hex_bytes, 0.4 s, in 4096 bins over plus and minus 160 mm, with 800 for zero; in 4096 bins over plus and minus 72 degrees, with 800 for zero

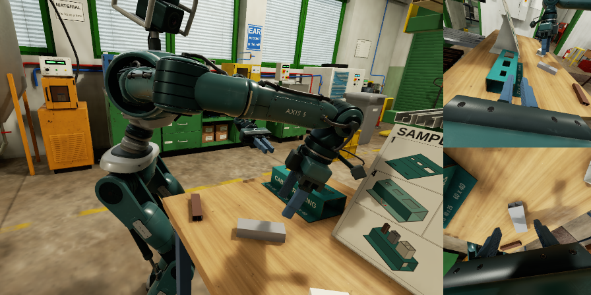R 156 276 460, -35 93 7, -12 3 -99, 68. L 174 265 785, 37 23 -90, -92 -1 -39, 16. Base. Camera 371, 1 32 95, 100 -4 0

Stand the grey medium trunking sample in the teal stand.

8088118167F77F2804610800800800800800800DAE800800800
